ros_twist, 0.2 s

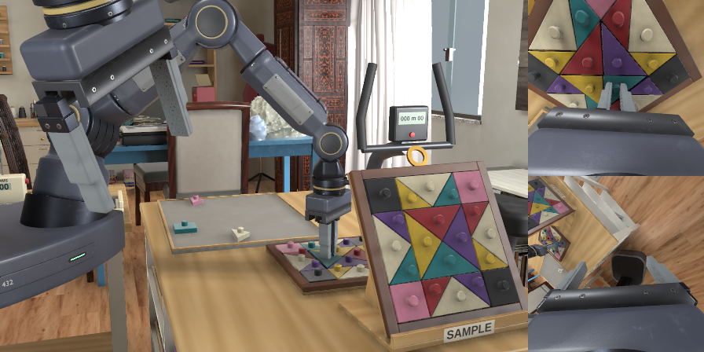R 603 -237 1125, 0 39 -92, 4 -92 -39, 110. L 510 404 835, 0 0 -100, -9 -100 0, 14. Base. Camera 919 -591 1197, -48 86 -19, 87 49 -1

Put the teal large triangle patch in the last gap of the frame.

right_twist: {linear: {x: 0.000, y: 0.000, z: 0.000}, angular: {x: 0.00, y: 0.00, z: 0.00}}
right_gripper: {position: 0.110}
left_twist: {linear: {x: 0.000, y: 0.000, z: 0.000}, angular: {x: 0.00, y: 0.00, z: 0.00}}
left_gripper: {position: 0.028}
cmd_vel: {linear: {x: 0.000, y: 0.000}, angular: {z: 0.00}}
